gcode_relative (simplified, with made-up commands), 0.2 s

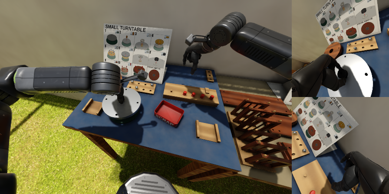R 641 -154 151, 0 0 -100, 96 29 0, 48, tips 15 4 125, 15 89 125, 7 44 74, -10 40 66, -22 39 59. L 457 159 94, 0 0 -100, -91 -41 0, 14, tips 15 -27 124, 15 -67 125, 7 -45 63, -10 -42 56, -22 -41 51. Base. Head 6 40. Camera 157 8 465, 65 8 -76, 10 -100 -2

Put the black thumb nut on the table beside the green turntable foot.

T1 G91 G1 X0.3 Y-0.6 Z-0.2
T2 G91 G1 X-0.1 Y-0.2 Z2.9 A0.2 B-0.1 C1.4 S0.0
